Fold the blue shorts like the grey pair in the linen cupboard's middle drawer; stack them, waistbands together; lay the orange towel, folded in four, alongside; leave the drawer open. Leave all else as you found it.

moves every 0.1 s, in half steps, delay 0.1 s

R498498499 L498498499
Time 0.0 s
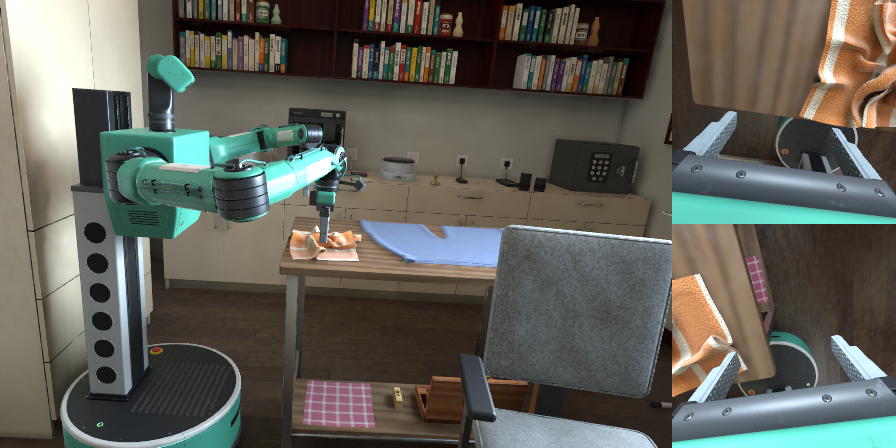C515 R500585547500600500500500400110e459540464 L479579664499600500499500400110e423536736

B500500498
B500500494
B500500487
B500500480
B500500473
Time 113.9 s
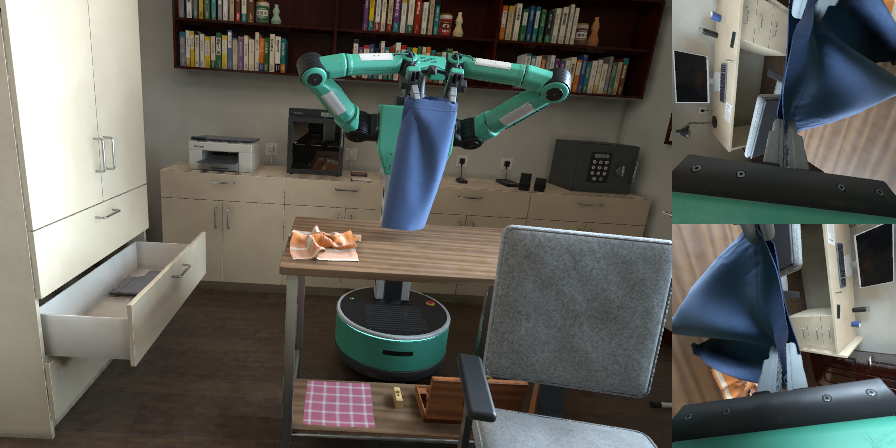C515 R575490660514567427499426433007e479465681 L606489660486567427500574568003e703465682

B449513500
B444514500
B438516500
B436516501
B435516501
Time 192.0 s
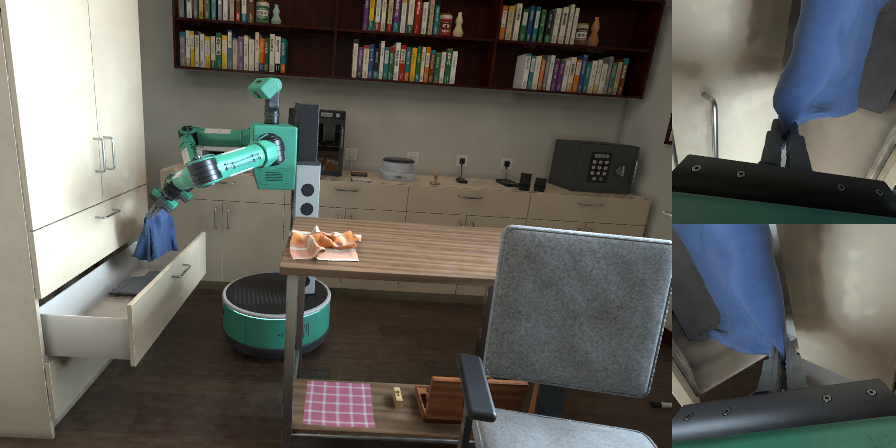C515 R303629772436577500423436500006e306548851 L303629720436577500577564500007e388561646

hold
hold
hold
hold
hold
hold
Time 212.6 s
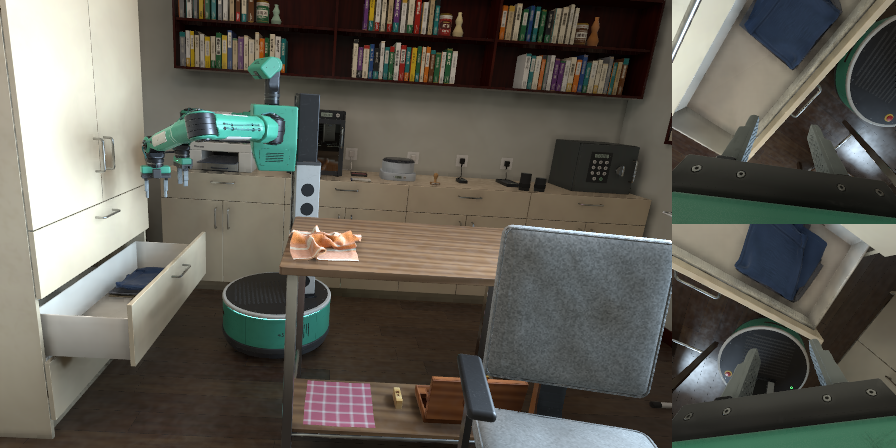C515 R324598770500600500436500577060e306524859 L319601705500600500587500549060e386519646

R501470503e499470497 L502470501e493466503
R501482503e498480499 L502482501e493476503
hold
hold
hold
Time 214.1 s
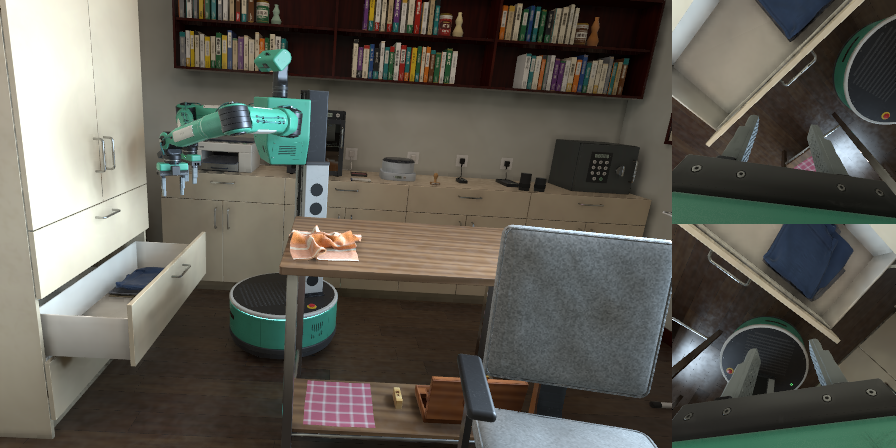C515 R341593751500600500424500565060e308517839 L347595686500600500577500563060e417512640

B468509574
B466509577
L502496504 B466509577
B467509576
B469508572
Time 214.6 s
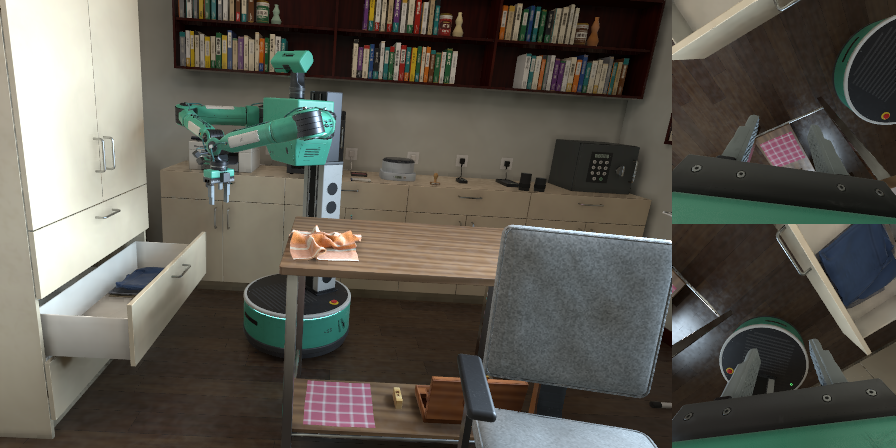C515 R377593726500600500409500541060e320518803 L401595666500600500556500583060e480512641

B471508566
B474507560
B478507551
B483505541
B487504530
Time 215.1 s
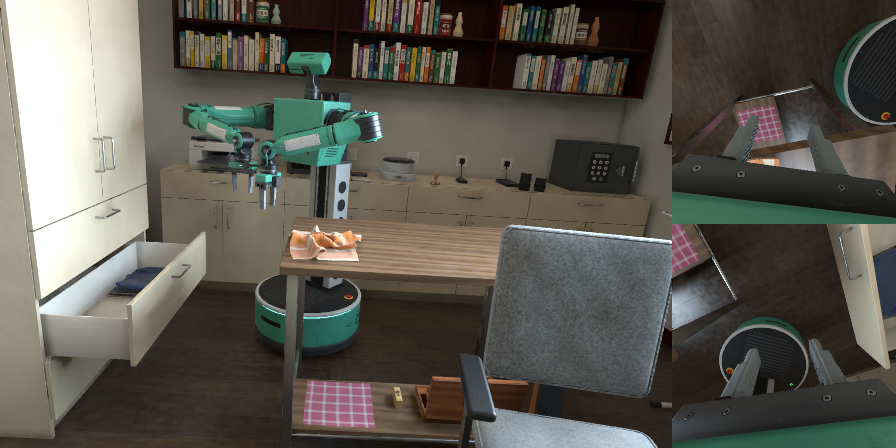C515 R410593715500600500402500519060e337518775 L446595661500600500537500593060e531512656

B492502518
B497502508
B500505510
B501512521
B501519535
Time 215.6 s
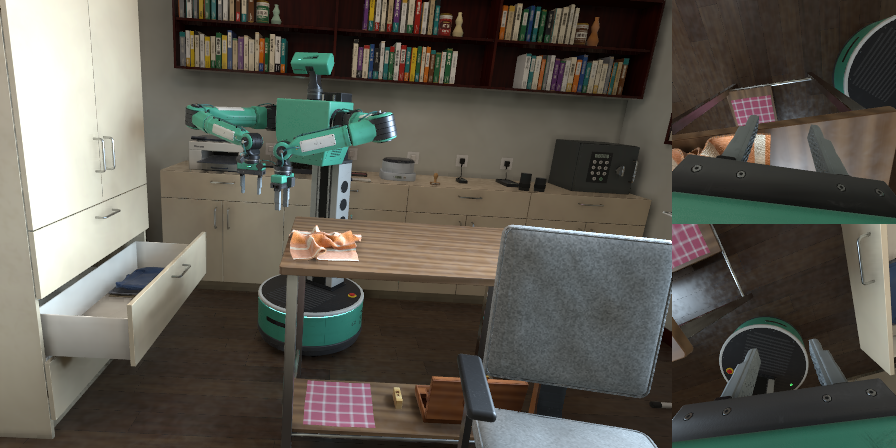C515 R418593712501600500401501513060e344518767 L458595661501600500530500595060e546512662

R510496499 B501526547
B501531558
B500535566
B500538572
B500540574
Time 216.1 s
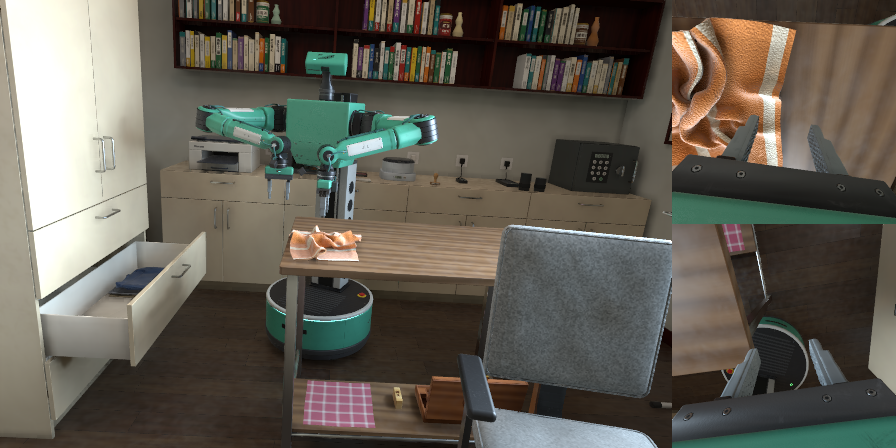C515 R454593692500600500400500492060e367518733 L503595650500600500510500599060e585512669

B500539573
B500538571
B500534564
B500529556
B500523545
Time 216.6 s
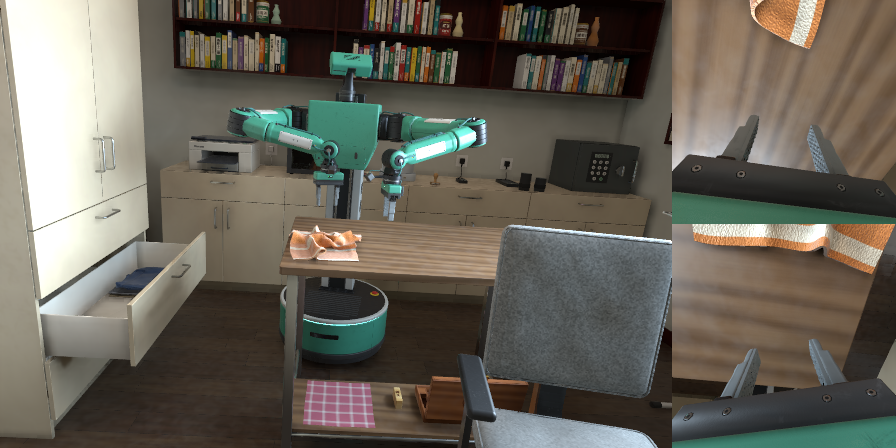C515 R503593678500600500406500467060e409517695 L562595651500600500484500599060e636512691

B501518534
B501511520
hold
hold
hold
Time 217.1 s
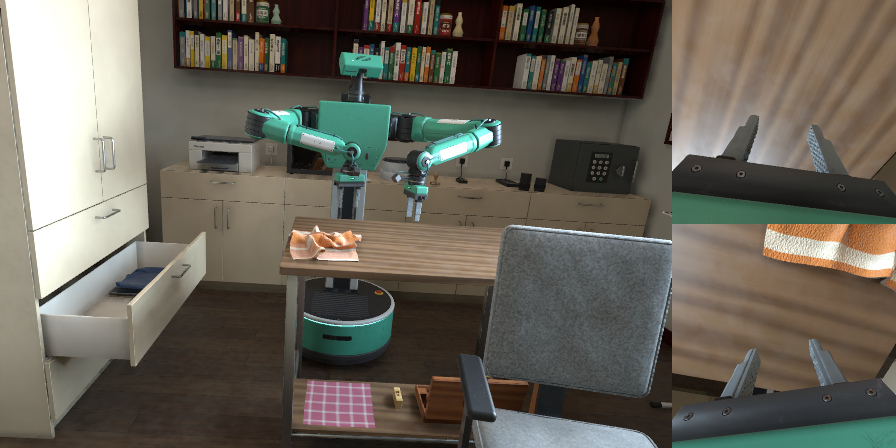C515 R519593677500600500409500459060e428518683 L580595654500600500476500597060e654512703

hold
hold
hold
hold
hold
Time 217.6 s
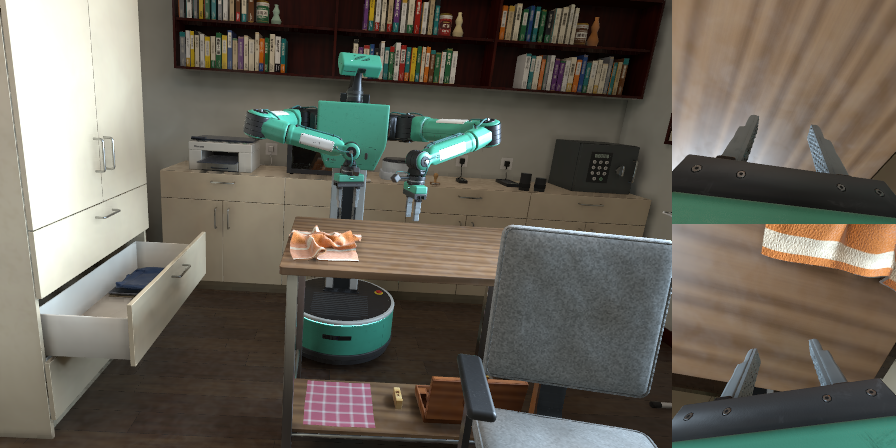C515 R519593677500600500409500459060e428518683 L580595654500600500476500597060e654512703

R486500495500492500500 L486498500500502500500
R475502488500482500497 L472500498500504500497
R463504480500474500500 L456502497500506500500
R455506474500470500500 L446502495500506500500
R449506473500466500500 L442502492500508500500
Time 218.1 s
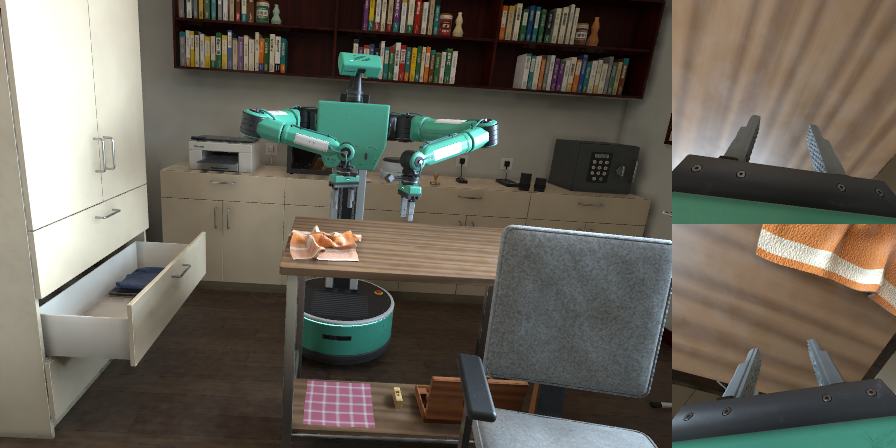C515 R513593673500600500416500446057e424518685 L573596654500600500479500598057e651513699

R450504474500466500500 L444502494498508499500
R451504472500466500500 L443502495498508499500e456500465
R451506472500466500496 L446502495500508500496e454500469
R451506472500466500500 L444502494500508500500e455502470
R450506474500466500500 L446504495500506500500e454506471
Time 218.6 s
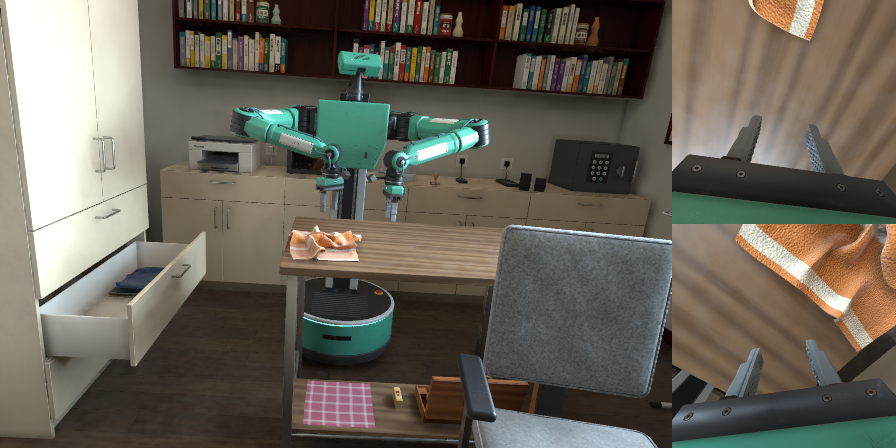C515 R500596665500600501438501422053e413517689 L558597651500600500486500599053e639513690

R452500470497466501500 L444498494499506502500
R452506475499466502497e473496515 L445502496500508500497
R453506473500466500500e476498515 L446502495500508500500
R451506472500466500500e479496513 L446504495500508500500
R453506473500466500500e481500514 L444504494500508500500
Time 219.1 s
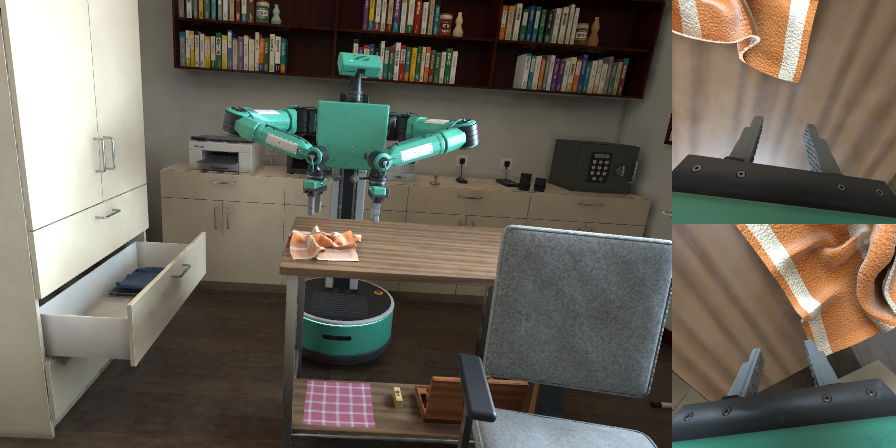C515 R487597657501600500465500406050e405517694 L543598649500600500493500600050e626514683

R453504473500466500497 L444502494499508502497
R456504475499468502500 L450500495499506502500
R461504479499472502500 L457502495500506500500
R472502484500478500500 L466500496
R481502489500484500500 L477500499500504500500
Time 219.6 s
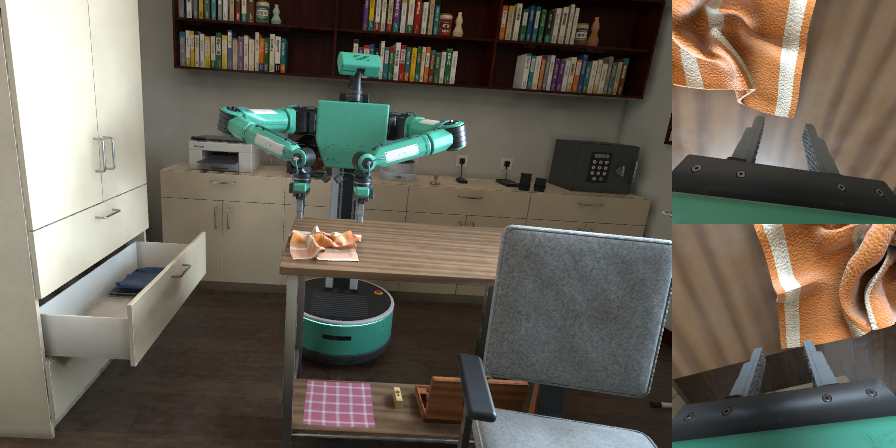C515 R475599650500600500494500400047e399517698 L529599647500600501499499600047e614516678

R489500495 L488500499
hold
hold
hold
hold
hold
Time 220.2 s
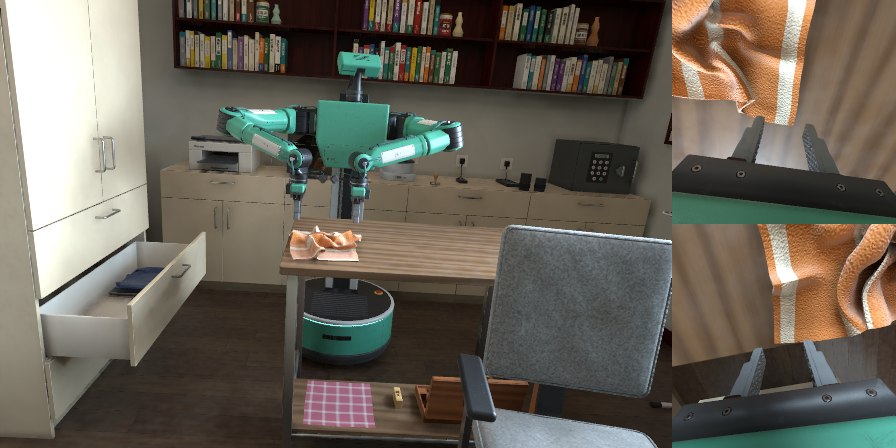C515 R473599649500600500499500400047e398517699 L527599647500600501501499600047e611517677

R503496502 L505498503
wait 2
R502498501
hold
R502500501 L501500503
R502504501 L502506504497500501500
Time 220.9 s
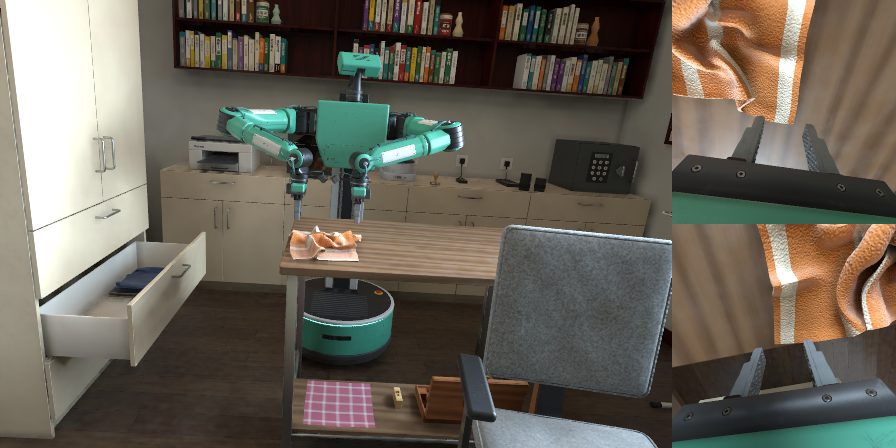C515 R473599649500600500499500400047e398517698 L528599647500600501501499600047e611517677

R502512501497500501500 L504512505
R502520501496500499500 L507520504497500501500
R502524501496500499500 L507524504496500499500
R500526500496500499500 L507528504494500501500
R502528501496500499500 L504528505494500501500
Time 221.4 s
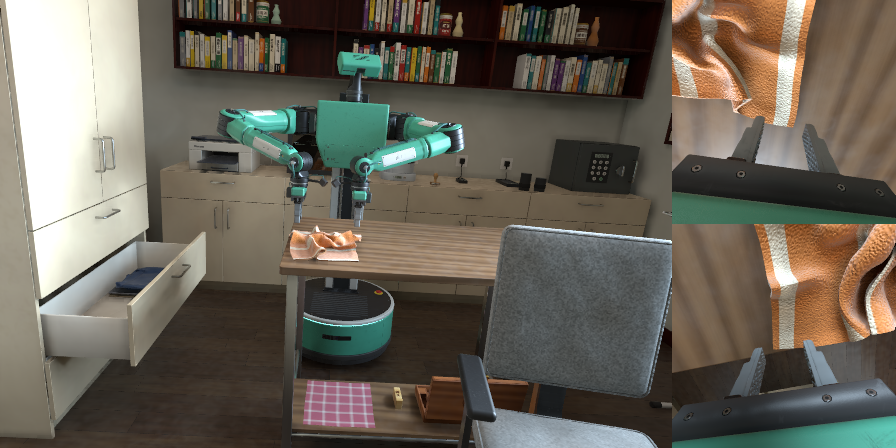C515 R473603648500600498499498400047e399520698 L529604648500600498501502600047e612519678

R502528501494500501500 L502528504
R502526501 L502526501497500501500
R501524503 L502526501e494510498
R499522502e509508494 L502522501
R500516500 L499514502
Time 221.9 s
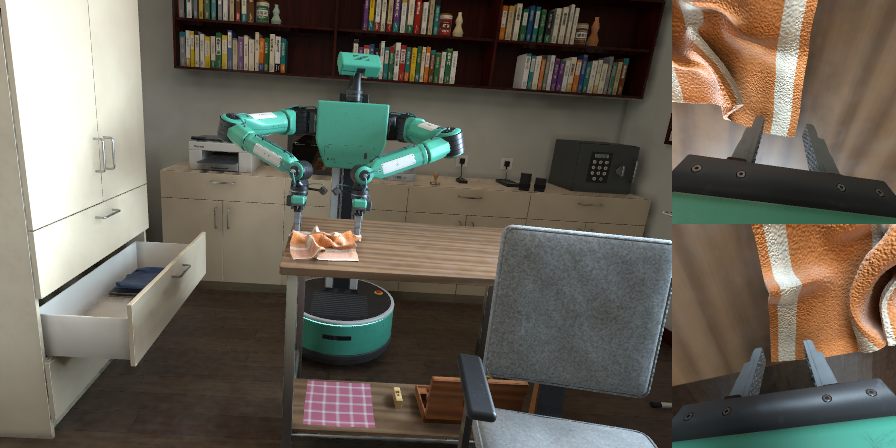C515 R474611648500600495499495400047e399524698 L529612648500600495501505600047e612523678

R500508500 L501510503
R501506503 L503508502
hold
hold
R500502500500500500493 L503502499501500498493
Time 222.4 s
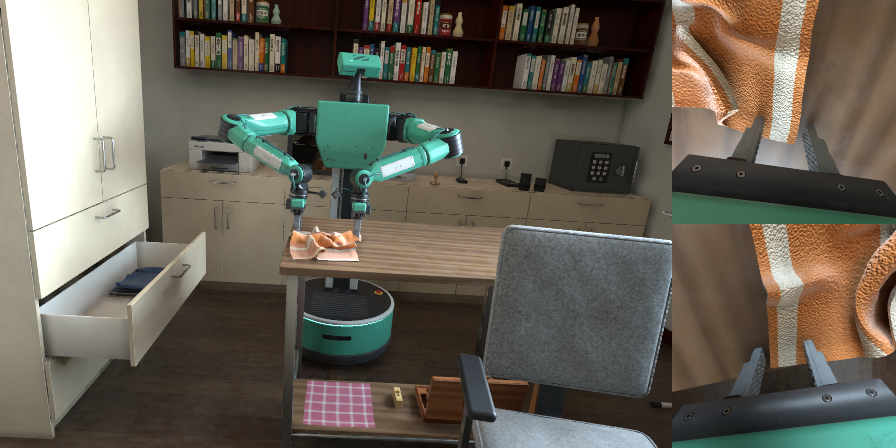C515 R473614648500600494499494400047e400524698 L529614648500600495501505600047e611524678

R501502498 L502502497
R501502496 L501502496500500500493
R501502496502500501494 L501502496
R502502494 L501502496500500500494
R501502496500500500494 L502502494
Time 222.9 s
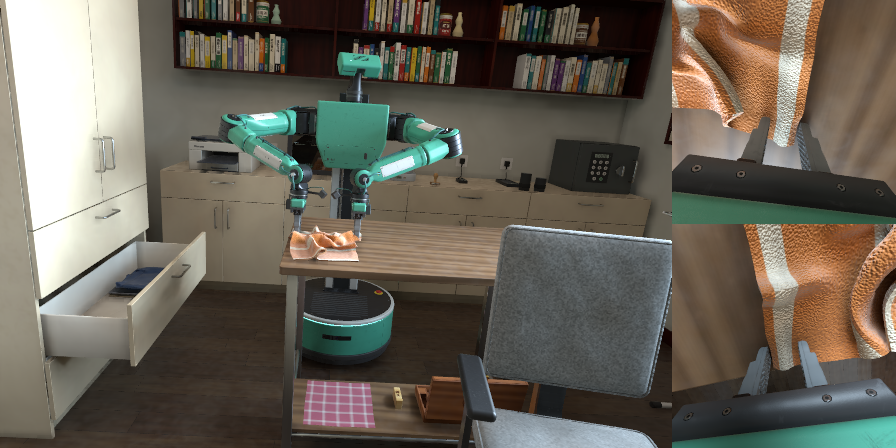C515 R473614647500600494499494400033e400524697 L529614647500600494501506600034e611524678

R501502496 L502502494500500500494
R501502496503500499494 L502502494
R499502494 L502502497500500500494
R501502496500500500494 L503502495
R501504496 L502502494501500498494
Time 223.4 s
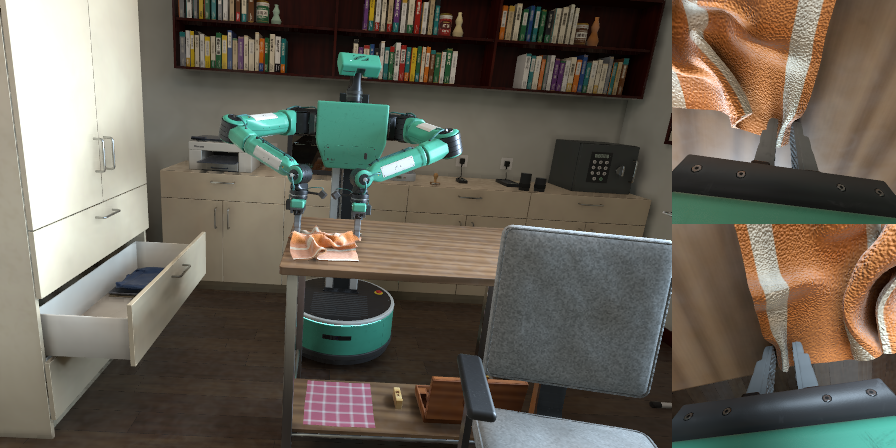C515 R473614645500600495499495400021e401525697 L529614645500600494501506600016e610524677

R501504496500500500494 L502502494
hold
hold
R499504502502500501497 L502502501502500501497
R500504500 L501502498
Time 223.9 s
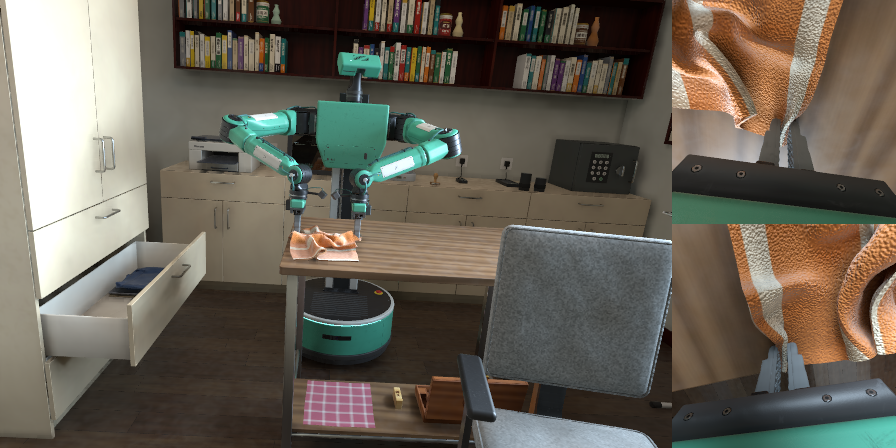C515 R474614644500600494499494400009e401525697 L529614644501600494501506600010e610524677

L501502498500500500497
hold
R499504502500500500497
R499504502500500500504
R499504502500500500504
